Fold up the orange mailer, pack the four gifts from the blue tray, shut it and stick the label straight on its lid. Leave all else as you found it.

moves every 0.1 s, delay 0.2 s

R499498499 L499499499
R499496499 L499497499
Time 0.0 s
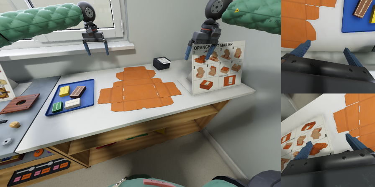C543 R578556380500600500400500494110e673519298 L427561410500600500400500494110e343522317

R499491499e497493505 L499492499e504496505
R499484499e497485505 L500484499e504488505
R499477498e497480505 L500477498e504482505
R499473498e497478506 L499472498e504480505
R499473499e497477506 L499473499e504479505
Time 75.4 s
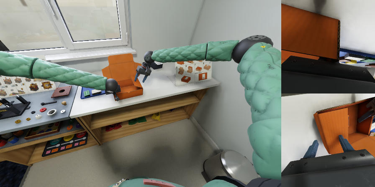C543 R494621414464593495412465469068e618534353 L441637397481580557405500468009e349532325

R500513500520503495500
R500513500519503495479
R501513500519504495500
R501512500519505495490
R504512500519505496488
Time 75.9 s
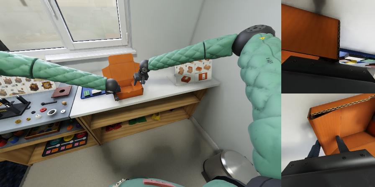C543 R492629414473592529408484464047e613526354 L441637398481580557405500468009e349532325

R503513499518505497486e492516507
R506511500512505497500
R505507500505504497490
R508505501501502498490
R508506502500501498490
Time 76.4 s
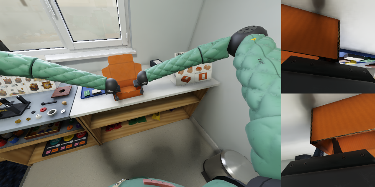C543 R493633415483580558405501470026e610527356 L441637397481581556405500468009e349531325

R507507502500501499490
R506507501500500499490
R505507501500500498490
R505508501500500497491
R504508501500501497491
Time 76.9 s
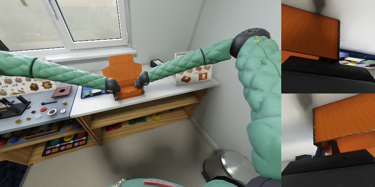C543 R495633416479579557405498469018e614529355 L441637398482582555405500469009e349532325

R504508501500501496492
R504508501500500496492
R503508501500500497493
R503508500499500497494
R501508500499501498495
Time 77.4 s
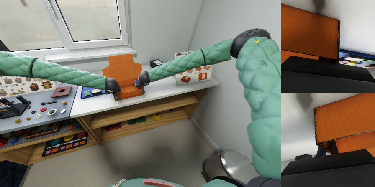C543 R495634416480579558405498469011e614529355 L441637398482582555405500468009e349532325

hold
hold
L501495501504500501517
L501491501503501501500
L502482498501501500500
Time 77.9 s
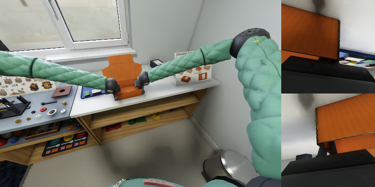C543 R495634416481579558405500469009e613529355 L441637398482581555405500469009e349532325

R501507500499500499500 L503472495497501498500
L505460492492500497500e498478492
L510453495487500496487e502473494
L521463511484500495500e515480508
L532480528483500494474e531493525
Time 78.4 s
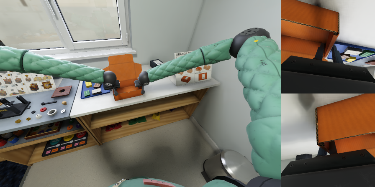C543 R496634416481579558405500469009e613529355 L442624396485586549405500470026e347526322

R502507500 L538493538483500494500e541502535
L542495540484500495500
L546498533487500496500
L550500525491500497500e550515536
L554502522493500497500e552515534
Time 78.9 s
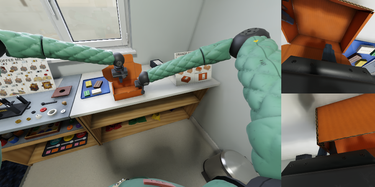C543 R495634416481579558405500469009e612529355 L459617411493597521405500469000e361521332

L554502521494500498500e553515531
L553504520493500498500e554518529
L548503519494500498500
L529502511
L510499503499500499500
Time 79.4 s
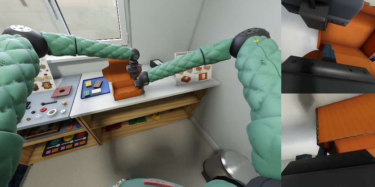C543 R495634416481579558405500469009e612529355 L487619423497600507405500469000e386526348

L499498499
hold
hold
hold
R500508499499500500508 L499505499
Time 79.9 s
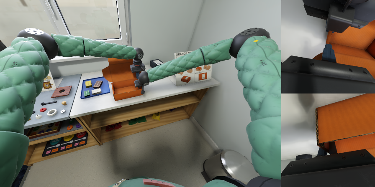C543 R495634416481579558405500469009e612529355 L492619425498600505405500469000e393529351

R499510499 L499511499
R499512499 L499514499
R499515499500500500508e494512505 L500514500
R500513499500500500500 L500514500
R500512500 L499519499
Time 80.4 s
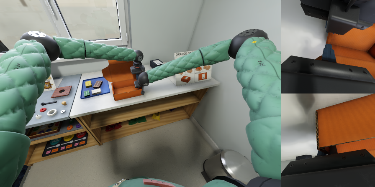C543 R495636415481580557405500469010e612530355 L491623425498600505405500469000e393531351

R499511500 L499519499
R499511500 L499519499
hold
hold
hold
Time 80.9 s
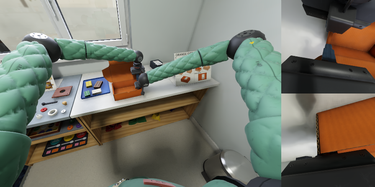C543 R495638417481581556405500469010e611531358 L491624427499600505405501469000e393533353

R499508501502500500490
hold
R499507501
R500507501
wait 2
R499507501502500500508 L499521499
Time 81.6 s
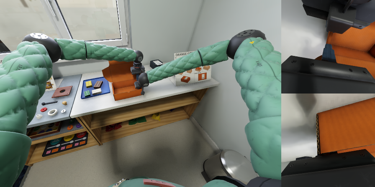C543 R495638417482581556405500469009e611531358 L492623427499600505405500469000e394533353

R499508501 L499522499e505510503
R499509501 L499523499
R499510501 L499525499
R499510501502500500508
hold
hold
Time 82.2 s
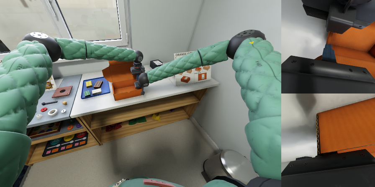C543 R495638417482581556405500469009e610531358 L492623427499600505405501469000e394533354

R499503501503500500490 L499506499
R499497501503500500518 L496489498501500501510e498493498
R499494501 L484482490501500500508e484488492
R499492500 L470479480501500500512
R499492497 L461482473
L462486474500500499500
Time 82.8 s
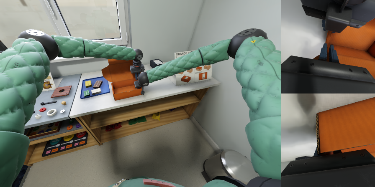C543 R495637415482581556405500469027e611529355 L489620424498600504405500469010e391529349

L476493484
hold
hold
hold
hold
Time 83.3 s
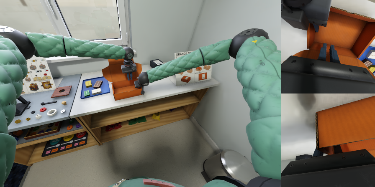C543 R495635415482580558405501469027e612529355 L476615415500600505405501470012e376526343

hold
hold
hold
R501490495497500500500e496493500 L490499492500500500509e496502499
R501479491495500499500e497482498 L479499485500501500527e486500492
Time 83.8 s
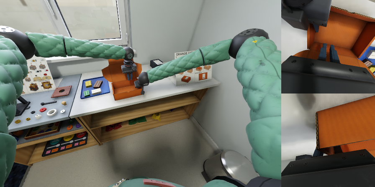C543 R495635415482580558405501469027e612529355 L476615415499600504405501469012e376526342

R501464485492500498500e498472494 L465497476500503500500e470502483
R504457484491499498509e504470490 L455497470499504500536e461504476
R518462496495490502500e527482482 L450496467499504500500e457504471
R533473509499481507519e549499474 L450497467499504500518e458505470
R541483517502477510500e554510472 L456498470499504500500e462506470
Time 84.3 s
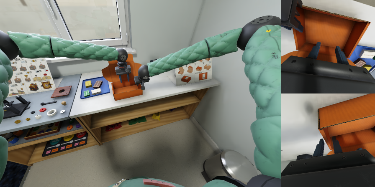C543 R496623410483585550405499469027e614518351 L463615406499600504404501473056e364524334

R540485518503477510504 L459498473499503501507e467506472
R530487519503480509500 L461498477499503501500e471507474
R519487523502482508500e526532491 L461499482500503500500e474507475
R512489526502482508500e522551497 L460499486500503500500e476507476
R507492529503481508500 L461499488499503500500e479507477
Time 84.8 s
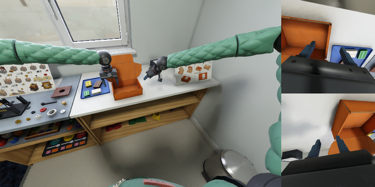C543 R513613418455580540423488437050e638518337 L439614392499600503402500479081e342525317

R501493533503480509500 L459499490499503500500e479508476
R495493535503480509500 L458499493499503500500
R487497535503478510500 L455499501499503500500
R479501535504477510500 L455499510500504500500
R472505536504476511500e449557534 L461499525500504500500e500505501
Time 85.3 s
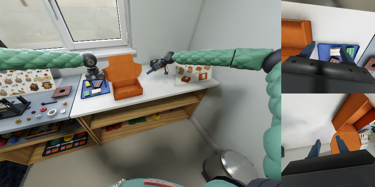C543 R515609435433570523451481415050e644543338 L419614387500600502401501485081e328528301

R467506536503475511500e435550538 L471499541500504501500e512501519
R470506532503478510500e432541535 L477498552500504501500e521501531
R478505523503483508500e441529526 L480499554499504500500e523505534
R488501512502490505500 L483500554500504500500e526507537
L488504553501504500500e530508540
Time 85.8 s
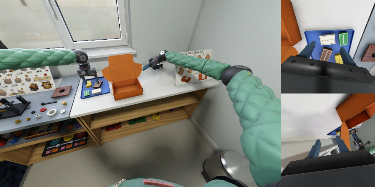C543 R502611453417556494494480402050e621568353 L400615402500600501400500492081e328530300

R501497498501500500500 L497509542501503501500
L506512531501503501500
L508510518
L504504507
hold
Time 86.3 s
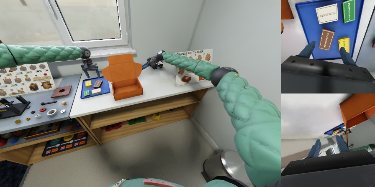C543 R499611456416552487504482402050e614571355 L395619426501600500400501498081e339533315

L501498498500500500500
R501498499
hold
hold
R501499499
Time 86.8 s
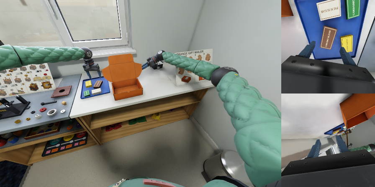C543 R499611456416552488503482402050e614571355 L396620428501600500400501499081e341534316

R502499499 L502497499
hold
hold
hold
L501509499500500500496
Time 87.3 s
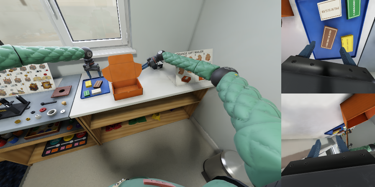C543 R499612456416552488503482402050e614571355 L396620428501600500400501499081e341534316

L501522498500501500488
L501535498e510519514
L501541498500501500500e511521515
L501534499
L501524499
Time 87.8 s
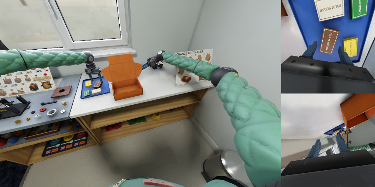C543 R499612456416552488503482402050e614571355 L397631428501600500400501500069e341537318

L501511499
hold
hold
L501497499500501500483
L501498499
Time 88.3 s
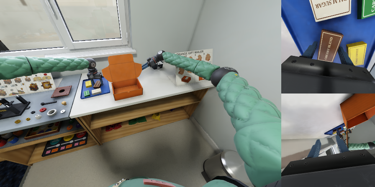C543 R499612456416552488503482402050e614571355 L397640428501600500400501500069e342543319

hold
hold
hold
hold
L501487499
L501474498
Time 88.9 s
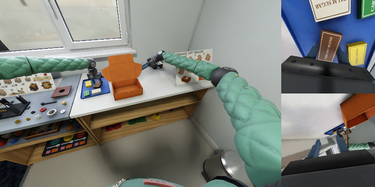C543 R499612456416552488503482402050e614571355 L397640428501600500400501501054e342543319

L499458495501499501500e501486499
L496450488500497501500e497480493
L495448478500496500500e491482487
L496458468500496500500e486486481
L505476458500496500500e485492480
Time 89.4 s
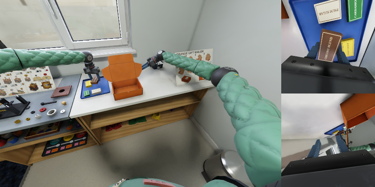C543 R499612456416552488503482402050e614571355 L396623424500600500400500498054e339535315

L515490450500496500500e485497480
L522499445499496500500e487501483
L524499445499496500500e489501485
L527499449499496500500e493500490
L533499454500495500500e498500497
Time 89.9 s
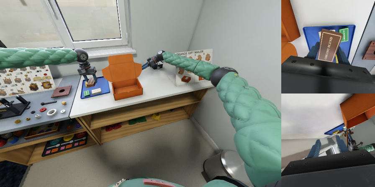C543 R499612457416552488503482402050e614572356 L401615401500600501400500491054e329530301

L545499473500495500500e512497517
L555499492499496500500e526495536
L560499506499496500500e535494546
L559500510500496500500e538496546
L558500513500496499500e541498546
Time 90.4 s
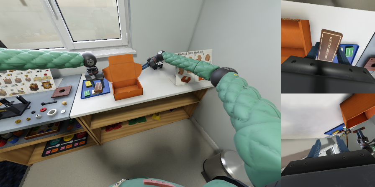C543 R500612457416552488503482402050e614572356 L423615387500600501401500483054e330528303

L555500516500496499500e544499545
L555501520500496500500e548502546
L554503522500496500500e549506544
L553504523500496500500e548507540
L553503523501496499500e551506538
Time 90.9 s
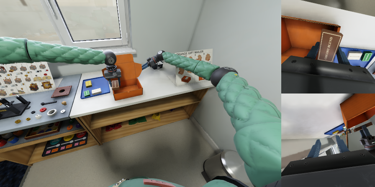C543 R499612456416552488503482402050e613571356 L451616396500600500403500476054e350525323

L554503523501496499500e554508537
L550502521501496500500
L532501513
hold
hold
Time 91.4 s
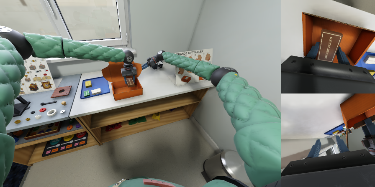C543 R499612456416552488503482402050e613571355 L478619408500600500405500469054e374526341

R498497498
L499498499
hold
hold
L498499500
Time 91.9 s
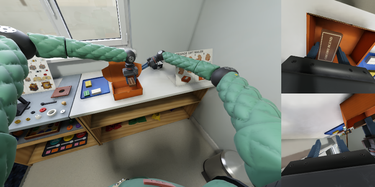C543 R499612456416552488503482402050e613571355 L479619408500600501405500469054e376526342

hold
hold
hold
hold
L500507499
L501518499
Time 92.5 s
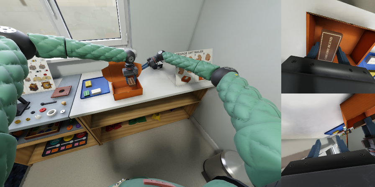C543 R499612456416552488503482402050e613571355 L478619409500600501405500469054e376526342

L501531499e509522509
L501537499e511524510
L500534499e510523509
L500524499
L500517499
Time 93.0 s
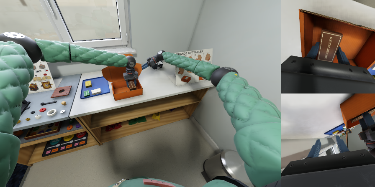C543 R499612456416552488503482402050e613571355 L479631409500600501405500469054e378532344

L500513499500500500515
L499506499
hold
hold
hold
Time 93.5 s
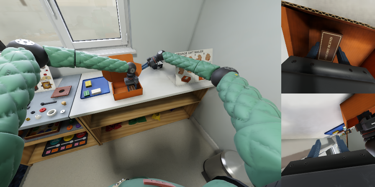C543 R499612456416552488503482402050e613571355 L479640409500600501405500469054e379537346

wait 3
L499498499
hold
hold
L499486498
L499473498e500493499
L496457498e497484496
L491450496500500500504e492479492
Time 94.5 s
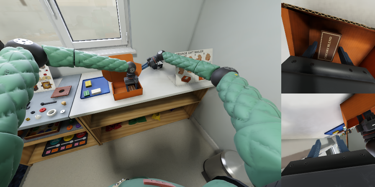C544 R499612456416552488503482402050e613571355 L479637408500600500405500469069e379537345

L475457488500499500500e478484485
L459475480500498500500e466493479
L447487476e457499473
L446492476500498499503e458501471
L447493476500498500500e459504470
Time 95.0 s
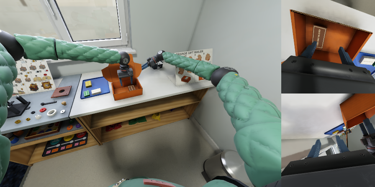C543 R499612456416552488503482402050e613571355 L466619403500600501405500467073e367526337

L447493475499498500500e460504468
L446493476499498500500e461504466
L445495478500498500500e464505465
L445497482500498501500e467507466
L444498486500498501500e470510467
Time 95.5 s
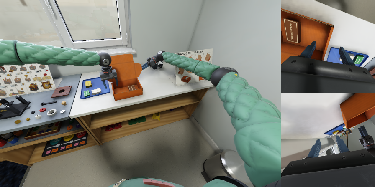C543 R499612456416552488503482402050e613571355 L439616391501600501407501464076e344525318

L443499493499498500500e473511469
L444500501499498500500e479512475
L450501517500498501500e491510490
L456503532500498501500e501508504
L461504542500498501500e508506514
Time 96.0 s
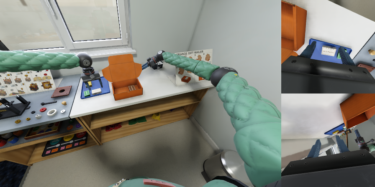C543 R499612457416552488503482402050e614571356 L410617388501600500408501461076e327529298

L463505544500497501500e511508519
L464505544e513510522
L464504543501498500500e515509524
L463504543501498500500e517509526
L465503543501498501500e520510529
